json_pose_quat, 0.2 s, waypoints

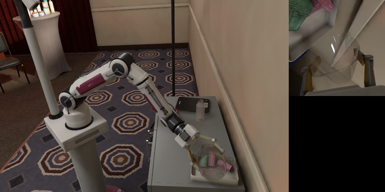R 289 -741 129, -5 -96 -28, 67 -24 70, 112. Camera -323 -1136 853, 52 70 -49, 78 -62 -7
{"arm": {"position": [0.289, -0.741, 0.129], "rotation": [0.553, 0.751, 0.273, -0.235], "gripper": 0.112}}

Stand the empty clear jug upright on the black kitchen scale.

{"arm": {"position": [0.307, -0.729, 0.150], "rotation": [0.570, 0.757, 0.249, -0.200], "gripper": 0.101}}
